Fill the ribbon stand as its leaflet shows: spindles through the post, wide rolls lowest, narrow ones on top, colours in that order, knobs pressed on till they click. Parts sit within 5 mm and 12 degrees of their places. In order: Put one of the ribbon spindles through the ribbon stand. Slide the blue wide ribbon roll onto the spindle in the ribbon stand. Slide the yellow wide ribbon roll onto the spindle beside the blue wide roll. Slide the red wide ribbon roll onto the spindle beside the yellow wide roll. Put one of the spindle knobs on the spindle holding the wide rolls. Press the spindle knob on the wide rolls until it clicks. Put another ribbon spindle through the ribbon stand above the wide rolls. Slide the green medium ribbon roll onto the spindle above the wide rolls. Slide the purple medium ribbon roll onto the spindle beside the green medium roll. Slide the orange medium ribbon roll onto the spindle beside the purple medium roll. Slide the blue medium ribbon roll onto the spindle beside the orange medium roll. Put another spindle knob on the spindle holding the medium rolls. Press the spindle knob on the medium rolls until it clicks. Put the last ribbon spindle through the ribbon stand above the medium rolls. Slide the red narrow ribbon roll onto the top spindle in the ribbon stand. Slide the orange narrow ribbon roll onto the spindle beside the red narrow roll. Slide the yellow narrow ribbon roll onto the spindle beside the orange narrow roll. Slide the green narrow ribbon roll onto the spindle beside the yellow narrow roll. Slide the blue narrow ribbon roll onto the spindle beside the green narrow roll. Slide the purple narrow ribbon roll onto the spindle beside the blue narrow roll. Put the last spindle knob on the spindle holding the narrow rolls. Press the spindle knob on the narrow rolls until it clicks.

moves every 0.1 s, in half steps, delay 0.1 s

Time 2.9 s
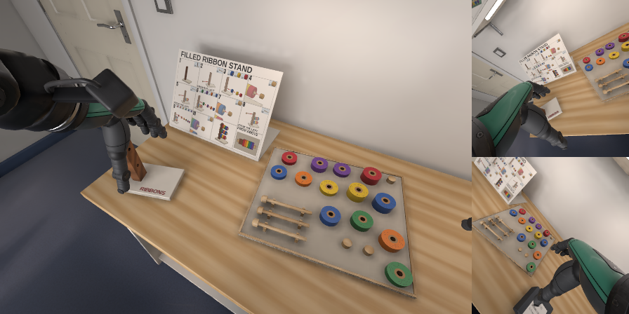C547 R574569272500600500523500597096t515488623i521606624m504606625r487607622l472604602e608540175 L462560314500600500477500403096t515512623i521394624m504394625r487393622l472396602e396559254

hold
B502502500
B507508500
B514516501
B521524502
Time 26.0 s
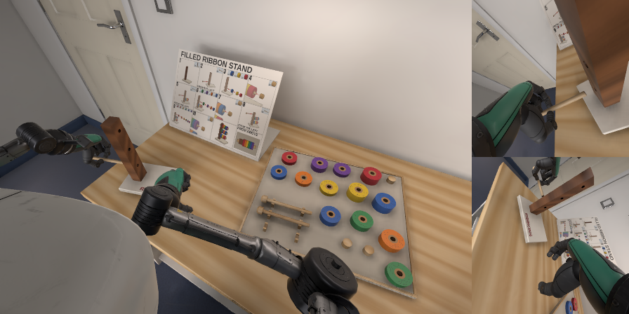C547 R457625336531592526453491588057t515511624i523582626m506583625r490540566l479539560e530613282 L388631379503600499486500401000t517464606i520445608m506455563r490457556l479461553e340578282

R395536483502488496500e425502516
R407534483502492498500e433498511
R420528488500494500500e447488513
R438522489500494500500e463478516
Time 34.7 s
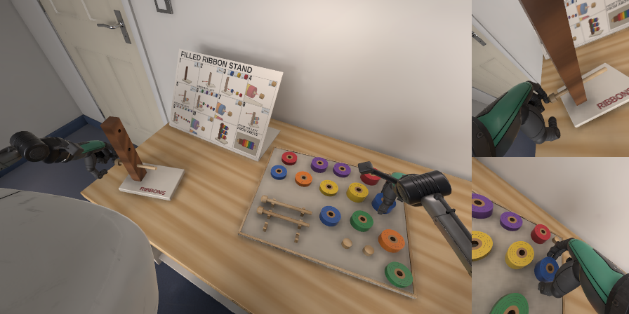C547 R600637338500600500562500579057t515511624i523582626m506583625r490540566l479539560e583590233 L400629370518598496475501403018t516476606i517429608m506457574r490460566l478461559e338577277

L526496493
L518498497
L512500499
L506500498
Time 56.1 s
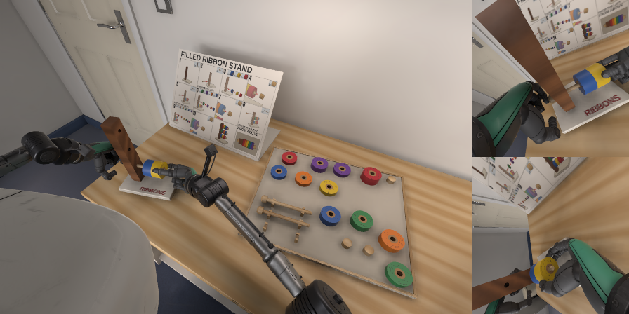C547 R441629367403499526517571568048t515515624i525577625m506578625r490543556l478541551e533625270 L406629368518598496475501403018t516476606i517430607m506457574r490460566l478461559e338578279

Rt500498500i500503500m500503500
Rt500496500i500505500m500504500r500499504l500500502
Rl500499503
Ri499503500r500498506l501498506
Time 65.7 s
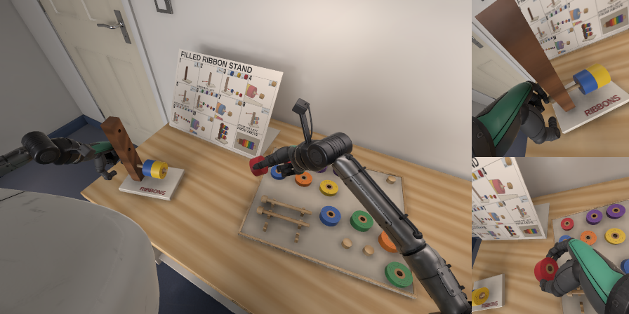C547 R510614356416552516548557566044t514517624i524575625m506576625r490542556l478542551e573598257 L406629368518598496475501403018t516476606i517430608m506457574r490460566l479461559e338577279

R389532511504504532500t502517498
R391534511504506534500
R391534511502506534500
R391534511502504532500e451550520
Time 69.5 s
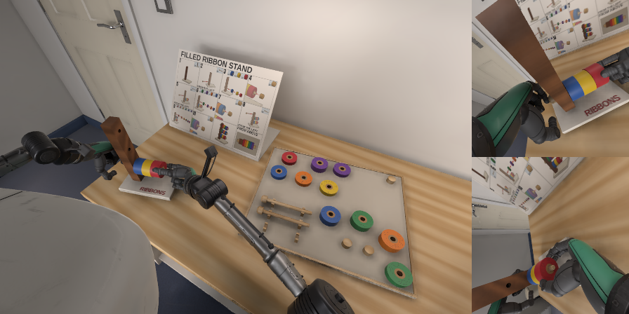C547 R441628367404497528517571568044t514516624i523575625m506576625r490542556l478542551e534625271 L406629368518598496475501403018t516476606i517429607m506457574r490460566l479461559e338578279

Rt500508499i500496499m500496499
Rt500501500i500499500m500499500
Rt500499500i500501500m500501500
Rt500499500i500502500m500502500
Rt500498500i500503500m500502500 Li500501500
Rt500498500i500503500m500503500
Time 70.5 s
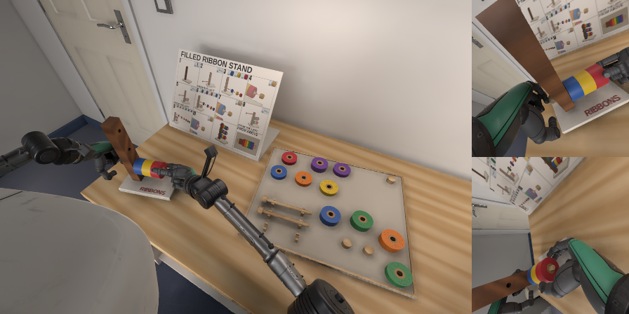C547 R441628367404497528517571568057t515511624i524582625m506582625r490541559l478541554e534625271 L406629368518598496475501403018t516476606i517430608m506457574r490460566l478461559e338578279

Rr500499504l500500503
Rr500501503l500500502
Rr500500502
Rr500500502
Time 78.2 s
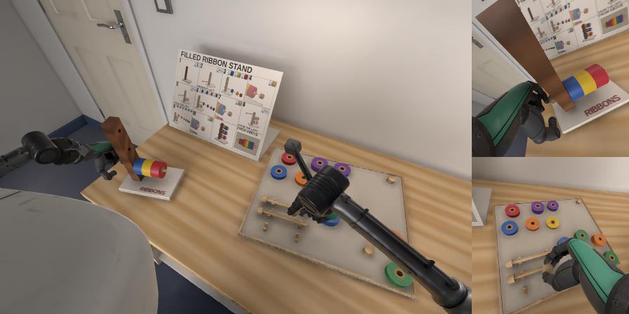C547 R529624328453587515582537543013t515532624i524560625m506561625r490541557l478541551e581589244 L406629368518598496475501403018t516476606i517430608m506457574r490460566l478461559e338577279

R402508545514496539500
R404508545514498539500
R402508545514498539500
R402510545514498541500
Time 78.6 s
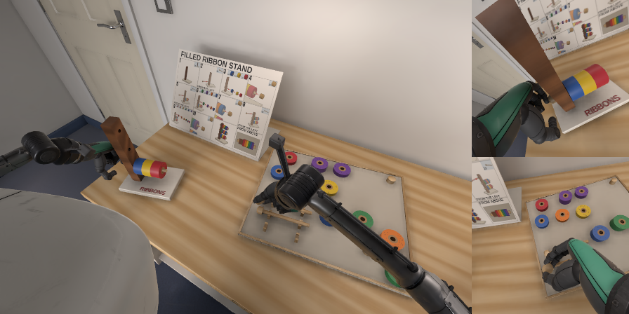C547 R509625338432570521569553549013t515532624i524560625m506561625r490543556l478542550e576597251 L406629368518598496475501403018t516476606i517430608m506457574r490460566l479461559e338577279

R402510545514496539500e466542532
R402510545514496539500e462542532
R402510545514498539500e456546532
R400510545514498539500
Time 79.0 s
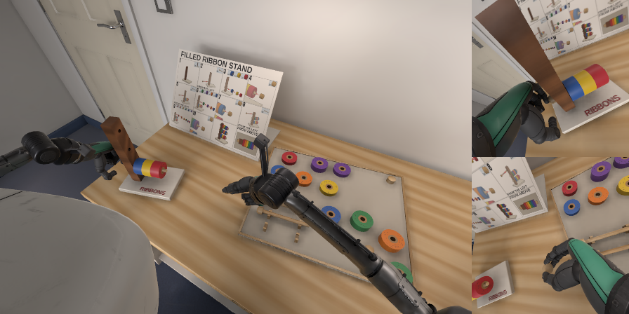C547 R491626346417550524554564555013t515532624i524560625m506561625r490543556l478542550e570604257 L406629368518598496475501403018t516476606i517430608m506457574r490460566l479461559e338578279

R400510545514498539500
R404510545514498539500
R408510544512498537500
R418510538511498531500e441536523
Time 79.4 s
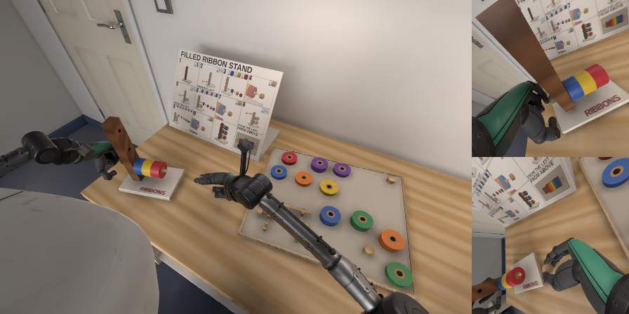C547 R470627356406524526535570562013t515532624i524560625m506561625r490543556l478542550e559614263 L406629368518598496475501403018t516476606i517430608m506457574r490460566l479461559e338578279

R430508531509500526500e449526520
R445506523507500520500
R459504516505500512500
R476502509504500506500
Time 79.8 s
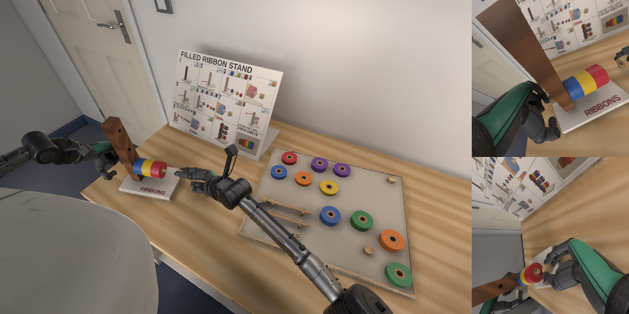C547 R454628363403502525519572567013t515532624i524560625m506561625r490543556l478542550e546621268 L406629368518598496475501403018t516476606i517430608m506457574r490460566l478461559e338578279

R490502504
hold
R500500498
hold
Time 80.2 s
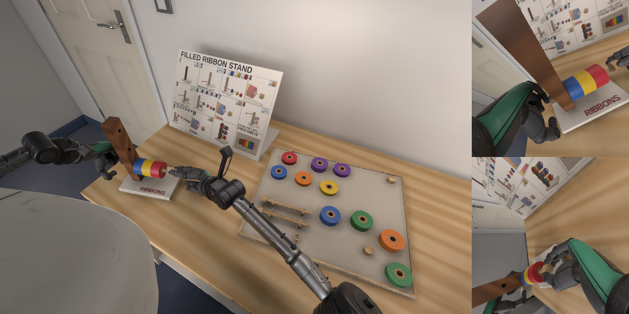C547 R452628364403501526518572567013t515532624i524560625m506561625r490543556l478542550e545621268 L406629368518598496475501403018t516476606i517430608m506457574r490460566l479461559e338578279

Li500499500
hold
hold
R498500502502500502500
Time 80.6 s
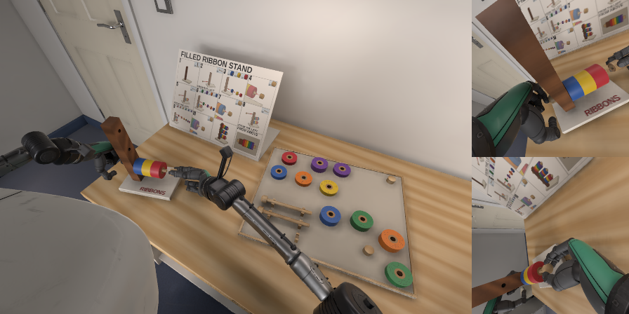C547 R452628364403501526518572567013t515532624i524560625m506561625r490543556l478542550e545621268 L406629368518598496475501403018t516476606i517429608m506457574r490460566l479461559e338578279

R494500502502498506500
R492502504502498508500 Li500501500
R492502504502498508500
R492502504502498506500
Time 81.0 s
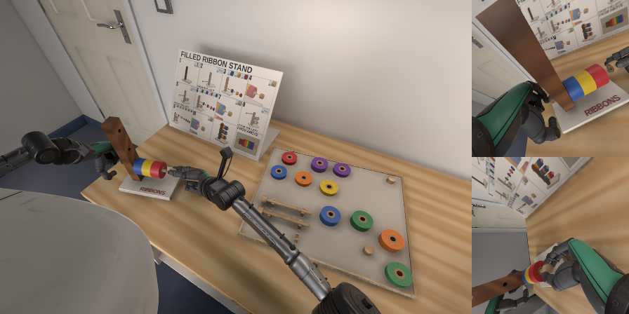C547 R451629364403497525515571568013t515532624i524560625m506561625r490543556l478542550e544622268 L406629368518598496475501403018t516476606i517429608m506457574r490460566l478461559e338578279

R492500502502500504500
R494500502
R498500500500500502500
hold
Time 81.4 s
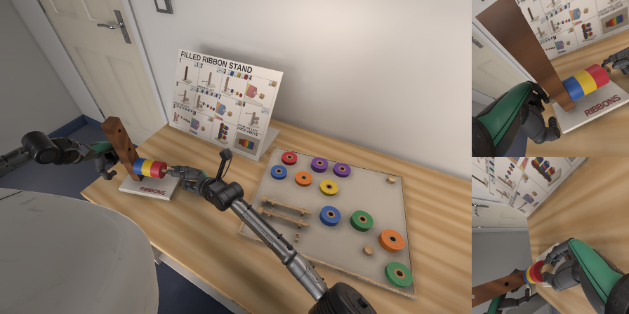C547 R449629365403494524513571569013t515532624i524560625m506561625r490543556l478542550e543622268 L406629368518598496475501403018t516476606i517430608m506457574r490460566l479461559e338578279

hold
hold
R496498500
R494498500
R494498500
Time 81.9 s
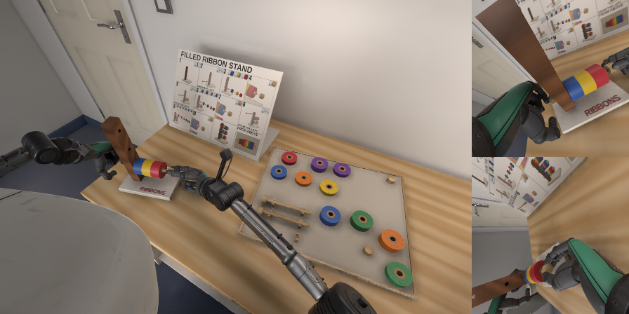C547 R449629365403494524512571569013t515532624i524560625m506561625r490543556l478542550e542622269 L406629368518598496475501403018t516476606i517430608m506457574r490460566l479461559e338578279

R494500502
R494500502
R492498502
R492498502
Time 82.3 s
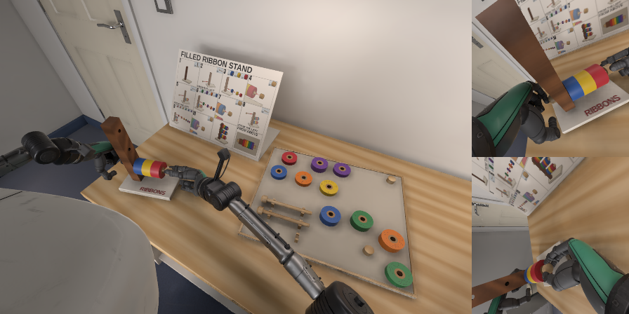C547 R447629365403494524512571569013t515532624i524560625m506561625r490543556l478542550e541622269 L406629368518598496475501403018t516476606i517430608m506457574r490460566l479461559e338578279

R492498502
hold
hold
R500500500
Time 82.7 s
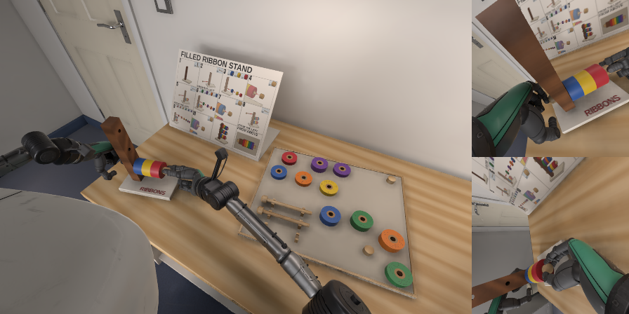C547 R446629366403494524512571569013t515532624i524560625m506561625r490543556l478542550e540623270 L406629368518598496475501403018t516476606i517430608m506457574r490460566l479461559e338578279

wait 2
Rt501510497i499495499m500495498
Rt500501500i500499500m500499500
Rt500499500i500501500m500501500
Rt500499500i500502500m500502500 Li500499500
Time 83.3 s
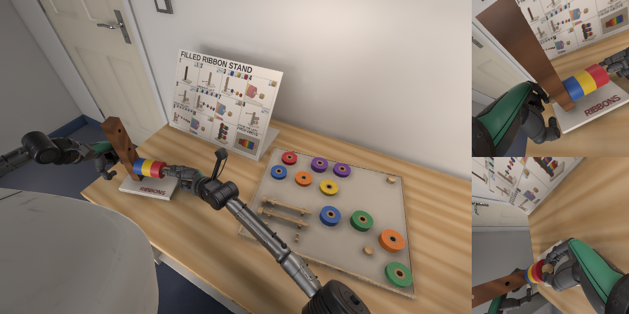C547 R446629366403494524512571569016t515530624i524560626m506562626r490543556l478542550e540623270 L406629368518598496475501403018t516476606i517430608m506457574r490460566l479461559e338578279

Rt500499500i500502500m500502500
Rt500498500i500503500m500503500
R500498500t500494500i500507500m500507500r500498504l500499503
Ri500507500
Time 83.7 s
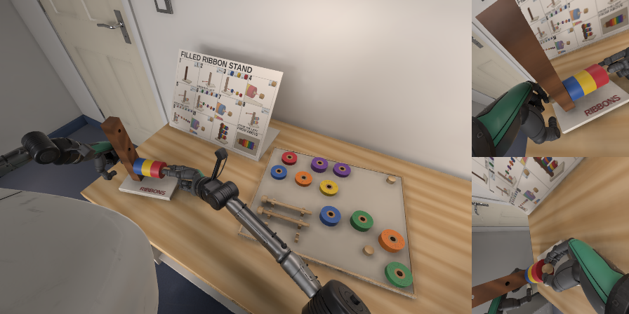C547 R446629366403494524512571569021t515528624i524564626m506565626r490543556l478542551e540623270 L406629368518598496475501403019t516476606i517429608m506457574r490460566l479461559e338578279

Rt500497500r500498507l501498506 Li500501500
Rl500499503
Rr500500503l501498503
Rr500500502l501499503
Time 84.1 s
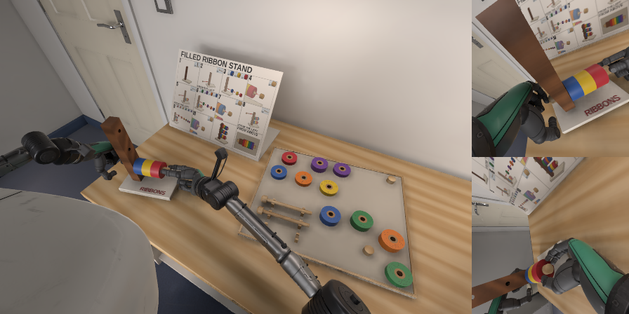C547 R446629366403494524512571569031t515524624i524570626m506570626r490540563l478540556e540623270 L406629368518598496475501403018t516476606i517429608m506457574r490460566l479461559e338578279

Rr500500502
Rr500500502
R508500496500500498500l500500501
R524500493498500492500
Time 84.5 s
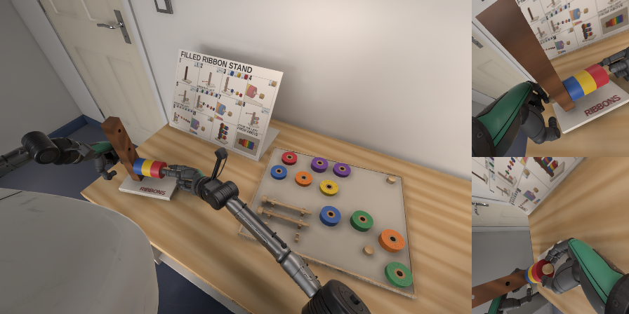C547 R446629366403494524512571569031t515524624i524570626m506570626r490541565l479539559e540623270 L406629368518598496475501403018t516476606i517430608m506457574r490460566l479461559e338578279

R531494485498502490500
R521482477498502492500
R505478474
R491480484500500498500e506496500
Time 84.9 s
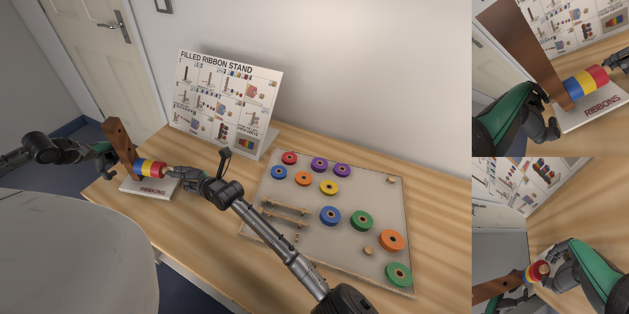C547 R451627362403499525517571568031t515524624i524570626m506570626r490541566l479539559e545622267 L406629368518598496475501403018t516476606i517430608m506457574r490460566l478461559e338578279

R484488491
R488494497
R492498500 L502500500
R490494500 L504500498
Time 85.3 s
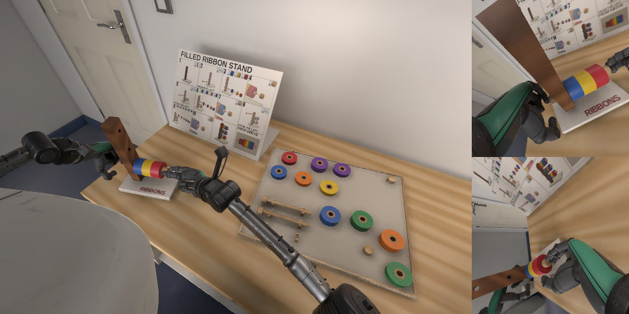C547 R449625361403500525518571568031t515524624i524570626m506570626r490541566l479539559e544622268 L406629368518598496475501403018t516476606i517430608m506457574r490460566l479461559e338578279

R488492499 L506500498
R486490499
R486490499i499501500 L510498496
R484492499 L512498495
